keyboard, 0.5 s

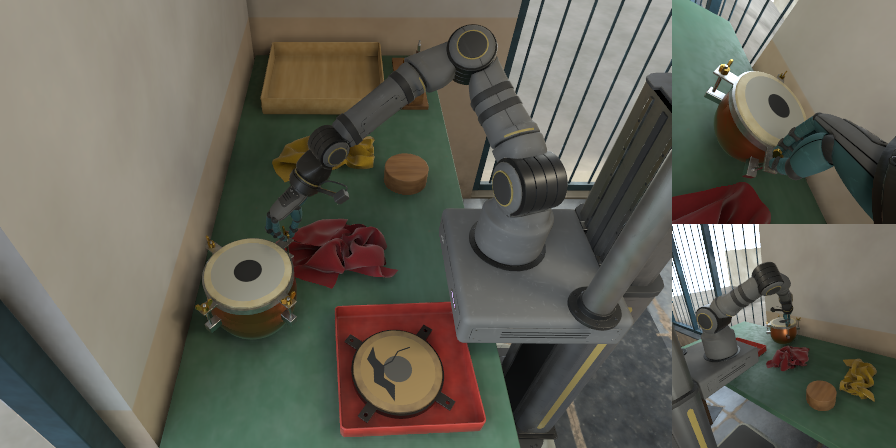R -106 780 707, 0 100 0, -90 0 -44, 4, tips 13 31 105, 17 46 105, 3 49 105. Base. Camera 945, 0 73 69, 100 0 0

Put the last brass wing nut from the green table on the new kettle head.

> d4 f1 s2 x4
